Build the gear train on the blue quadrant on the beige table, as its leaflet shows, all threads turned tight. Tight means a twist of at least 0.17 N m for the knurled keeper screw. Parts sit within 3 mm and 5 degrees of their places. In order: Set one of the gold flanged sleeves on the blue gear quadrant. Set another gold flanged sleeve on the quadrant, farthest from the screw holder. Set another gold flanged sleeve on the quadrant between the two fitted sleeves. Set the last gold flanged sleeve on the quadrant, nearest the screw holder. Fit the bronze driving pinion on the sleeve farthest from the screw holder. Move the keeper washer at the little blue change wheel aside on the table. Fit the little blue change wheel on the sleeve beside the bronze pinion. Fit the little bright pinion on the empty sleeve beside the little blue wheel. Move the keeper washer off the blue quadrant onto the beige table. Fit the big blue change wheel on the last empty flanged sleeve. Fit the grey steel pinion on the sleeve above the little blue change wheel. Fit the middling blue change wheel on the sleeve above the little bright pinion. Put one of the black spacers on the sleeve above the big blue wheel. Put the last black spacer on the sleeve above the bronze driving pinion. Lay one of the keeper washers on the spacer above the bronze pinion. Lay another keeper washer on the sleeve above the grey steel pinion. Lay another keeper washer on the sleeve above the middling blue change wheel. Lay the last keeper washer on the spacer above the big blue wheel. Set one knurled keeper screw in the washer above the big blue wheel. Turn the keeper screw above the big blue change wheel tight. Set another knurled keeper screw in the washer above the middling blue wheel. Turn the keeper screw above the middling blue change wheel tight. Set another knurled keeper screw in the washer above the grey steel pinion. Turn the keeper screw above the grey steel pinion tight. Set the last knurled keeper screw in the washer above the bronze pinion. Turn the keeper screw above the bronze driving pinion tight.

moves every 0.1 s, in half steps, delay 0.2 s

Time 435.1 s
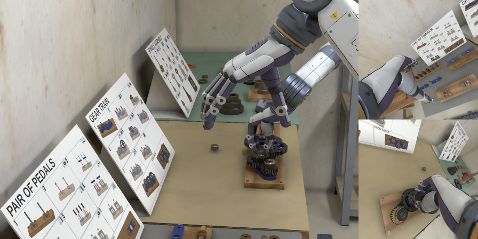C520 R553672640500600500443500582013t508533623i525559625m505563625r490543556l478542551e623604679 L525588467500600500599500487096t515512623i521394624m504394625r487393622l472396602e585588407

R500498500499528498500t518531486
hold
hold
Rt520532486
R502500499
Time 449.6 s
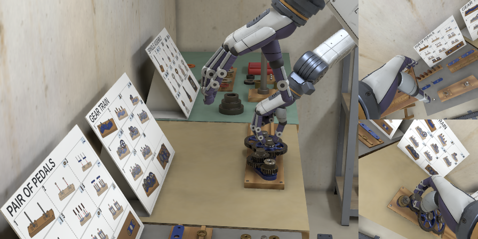C520 R557660627500600501400500504016t515532624i524563625m507563625r490543556l478541551e641587680 L525578467500600500599500487096t515512623i521394624m504394625r487393622l472396602e585578407

R498510501
R497506503
R497504503
hold
R500502500
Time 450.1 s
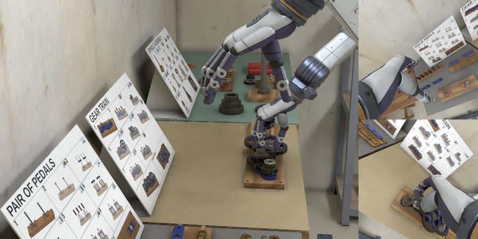C520 R558663626500600500400500504016t515532624i524563625m507563625r490543556l478541551e640588680 L525578468500600500599500487096t515512623i521394624m504394625r487393622l472396602e585578407

hold
hold
hold
R502512499
R503524501
R503534501
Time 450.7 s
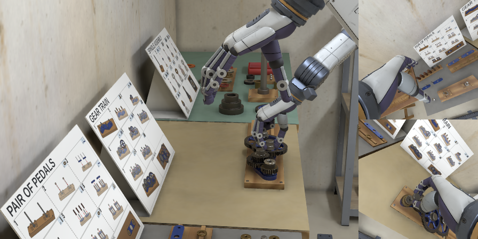C520 R558663627500600500400500503016t515532624i524563625m507563625r490543556l478541551e640588680 L525578468500600500599500487096t515512623i521394624m504394625r487393622l472396602e585578407

R501536502
R500530500
R500520500
R500510500
hold
